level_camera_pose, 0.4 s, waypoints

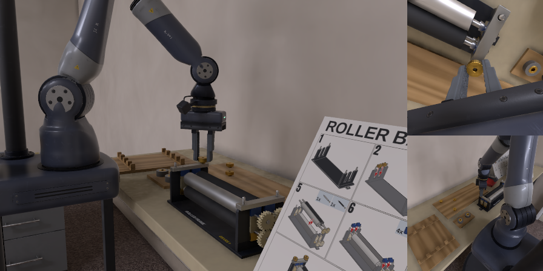R -1 219 948, -1 100 0, -95 -1 31, 26. Base. Camera 337, 0 17 99, 100 0 0
R500555487499600500405499531026 B500500500

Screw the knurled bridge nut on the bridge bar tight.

R500555487499600499462500592016
